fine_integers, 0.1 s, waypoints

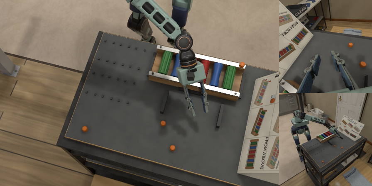R 647 416 132, 59 49 -65, 65 -76 1, 39. Camera 1131 452 1485, -32 -19 -93, -39 92 -6
64715,41562,13239,-24563,-9115,-11457,3863

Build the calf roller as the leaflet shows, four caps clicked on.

72016,39090,12433,-24311,-9459,-11447,3862
